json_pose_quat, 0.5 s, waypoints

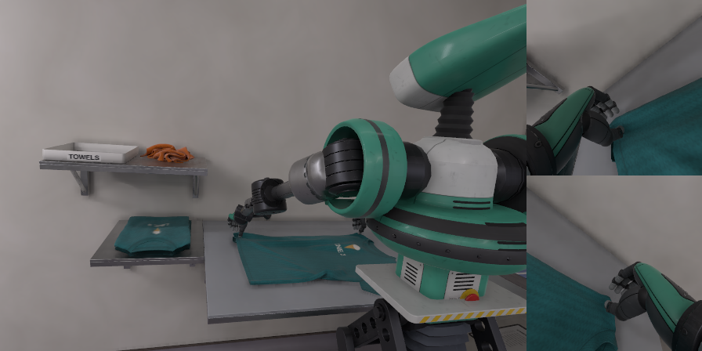R 714 -283 868, 27 0 -96, 96 1 27, 22, tips 15 28 124, 21 65 125, 4 65 125, -12 66 122, -28 68 109. L 727 305 852, 35 0 -94, -94 1 -35, 26, tips 16 -26 124, 21 -67 125, 4 -67 125, -13 -67 122, -28 -70 109. Base. Camera -484 514 1354, 95 -23 -19, -22 -97 9
{"right": {"position": [0.714, -0.283, 0.868], "rotation": [0.098, 0.699, 0.702, 0.095], "gripper": 0.022, "thumb": [0.015, 0.028, 0.124], "index": [0.021, 0.065, 0.125], "middle": [0.004, 0.065, 0.125], "ring": [-0.012, 0.066, 0.122], "little": [-0.028, 0.068, 0.109]}, "left": {"position": [0.727, 0.305, 0.852], "rotation": [0.126, -0.692, 0.700, -0.126], "gripper": 0.026, "thumb": [0.016, -0.026, 0.124], "index": [0.021, -0.067, 0.125], "middle": [0.004, -0.067, 0.125], "ring": [-0.013, -0.067, 0.122], "little": [-0.028, -0.070, 0.109]}, "base": [0.000, 0.000, 0.000]}

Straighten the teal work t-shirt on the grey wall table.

{"right": {"position": [0.713, -0.282, 0.876], "rotation": [0.097, 0.699, 0.702, 0.096], "gripper": 0.036, "thumb": [0.015, 0.022, 0.124], "index": [0.021, 0.072, 0.125], "middle": [0.004, 0.072, 0.125], "ring": [-0.012, 0.073, 0.122], "little": [-0.028, 0.075, 0.109]}, "left": {"position": [0.731, 0.305, 0.858], "rotation": [0.133, -0.692, 0.697, -0.133], "thumb": [0.015, -0.027, 0.124], "middle": [0.004, -0.068, 0.126], "ring": [-0.013, -0.068, 0.122]}}
